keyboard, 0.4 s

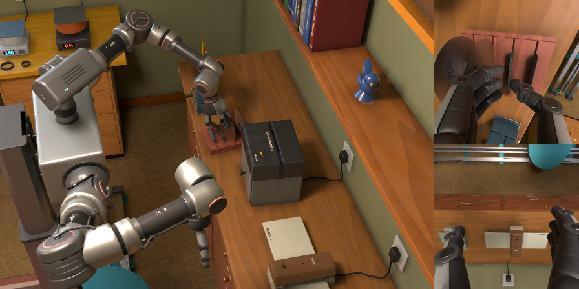R -54 1180 883, 0 100 0, -28 0 96, 126, tips 0 -75 145, 23 74 147, 0 74 147, -23 74 147. L 7 1495 1685, 22 97 8, -92 24 -31, 10, tips 0 15 145, 23 -13 147, 0 -13 147, -23 -13 147. Base. Camera 1582, 0 69 72, 100 0 0

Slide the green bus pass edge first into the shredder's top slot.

L> d1 f19
